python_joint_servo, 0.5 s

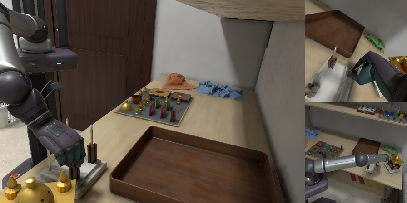R joints 25 80 40 44 -5 44 -52, 760 -8 93, -9 14 -99, 80 60 1, 6, tips 16 32 124, 16 60 126, 7 45 63, -10 42 56, -22 41 51. Torso joints 735. Camera 1263 -113 472, -77 52 -37, 53 84 8
arm.servo_j([0.429, 1.392, 0.705, 0.770, -0.087, 0.762, -0.906])
arm.gripper.move(0.006)
arm.move_thumb(0.016, 0.032, 0.124)
arm.move_index(0.016, 0.060, 0.126)
arm.move_middle(0.007, 0.045, 0.063)
arm.move_ring(-0.010, 0.042, 0.056)
arm.move_little(-0.022, 0.041, 0.051)
torso.move(0.735)

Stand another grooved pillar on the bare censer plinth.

arm.servo_j([0.429, 1.394, 0.705, 0.770, -0.088, 0.762, -0.906])
arm.gripper.move(0.018)
arm.move_thumb(0.016, 0.024, 0.124)
arm.move_index(0.015, 0.070, 0.126)
arm.move_middle(0.007, 0.046, 0.066)
arm.move_ring(-0.010, 0.041, 0.058)
arm.move_little(-0.022, 0.040, 0.054)
